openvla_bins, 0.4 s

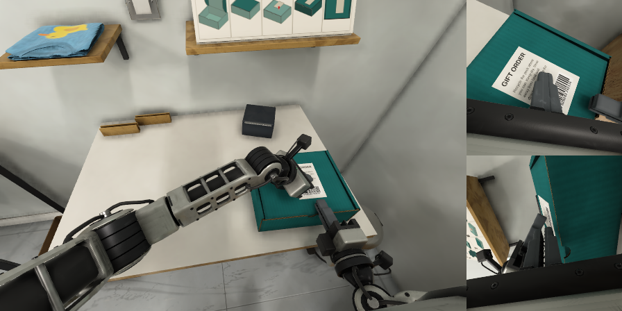R 220 126 499, -10 -64 76, 2 76 65, 4. L 206 65 555, 70 22 68, 37 71 -60, 0. Base. Head -8 50. Camera 1347, 0 -64 -77

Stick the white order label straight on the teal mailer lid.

128 128 128 128 128 128 16 129 146 114 128 128 128 0 128 128 128 128 128
